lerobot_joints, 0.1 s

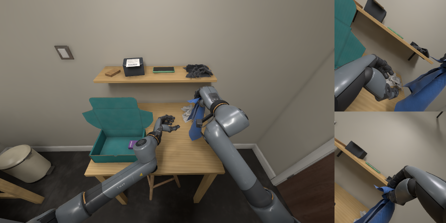R joints 10 25 -22 129 -8 -54 34, 596 -141 1117, 67 12 -74, 73 13 68, 0, tips 15 43 122, 24 56 124, 6 57 125, -13 51 121. L joints 14 29 -49 106 -32 -33 143, 571 -36 988, 42 -86 -30, -90 -44 -1, 37, tips 17 -20 124, 26 -73 125, 6 -73 124, -15 -73 121. Torso joints 699. Base. Head 0 42. Camera 134 0 1461, 74 0 -67, 0 -100 0
{"right_j1.pos": 9.9, "right_j2.pos": 25.2, "right_j3.pos": -21.6, "right_j4.pos": 129.2, "right_j5.pos": -7.7, "right_j6.pos": -54.3, "right_j7.pos": 33.6, "right_grip.pos": 0, "right_thumb_x.pos": 15.5, "right_thumb_y.pos": 43.0, "right_thumb_z.pos": 122.2, "right_index_x.pos": 24.3, "right_index_y.pos": 56.5, "right_index_z.pos": 124.4, "right_middle_x.pos": 5.6, "right_middle_y.pos": 57.3, "right_middle_z.pos": 124.6, "right_ring_x.pos": -13.0, "right_ring_y.pos": 51.4, "right_ring_z.pos": 120.8, "left_j1.pos": 13.7, "left_j2.pos": 29.2, "left_j3.pos": -49.5, "left_j4.pos": 106.5, "left_j5.pos": -32.3, "left_j6.pos": -32.7, "left_j7.pos": 143.1, "left_grip.pos": 38, "left_thumb_x.pos": 16.9, "left_thumb_y.pos": -19.9, "left_thumb_z.pos": 123.9, "left_index_x.pos": 25.9, "left_index_y.pos": -73.0, "left_index_z.pos": 124.6, "left_middle_x.pos": 5.6, "left_middle_y.pos": -73.1, "left_middle_z.pos": 124.4, "left_ring_x.pos": -14.9, "left_ring_y.pos": -73.1, "left_ring_z.pos": 121.0, "t1.pos": 699.5, "forward.pos": 0.0, "left.pos": 0.0, "turn_left.pos": 0.0, "pan.pos": 0.0, "tilt.pos": 42.0}

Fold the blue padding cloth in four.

{"right_j1.pos": 10.0, "right_j2.pos": 25.2, "right_j3.pos": -21.6, "right_j4.pos": 129.3, "right_j5.pos": -7.6, "right_j6.pos": -54.4, "right_j7.pos": 33.6, "right_grip.pos": 0, "right_thumb_x.pos": 17.6, "right_thumb_y.pos": 52.0, "right_thumb_z.pos": 119.1, "right_index_x.pos": 23.3, "right_index_y.pos": 49.3, "right_index_z.pos": 121.5, "right_middle_x.pos": 5.6, "right_middle_y.pos": 52.4, "right_middle_z.pos": 122.5, "right_ring_x.pos": -13.1, "right_ring_y.pos": 51.4, "right_ring_z.pos": 120.8, "left_j1.pos": 8.5, "left_j2.pos": 15.7, "left_j3.pos": -44.1, "left_j4.pos": 98.5, "left_j5.pos": -47.0, "left_j6.pos": -27.4, "left_j7.pos": 148.5, "left_grip.pos": 32, "left_thumb_x.pos": 16.9, "left_thumb_y.pos": -21.9, "left_thumb_z.pos": 122.9, "left_index_x.pos": 25.9, "left_index_y.pos": -72.0, "left_index_z.pos": 124.6, "left_middle_x.pos": 5.6, "left_middle_y.pos": -72.1, "left_middle_z.pos": 124.4, "left_ring_x.pos": -15.3, "left_ring_y.pos": -72.7, "left_ring_z.pos": 121.0, "t1.pos": 698.4, "forward.pos": -0.1, "left.pos": 0.0, "turn_left.pos": 0.0, "pan.pos": -0.1, "tilt.pos": 42.0}
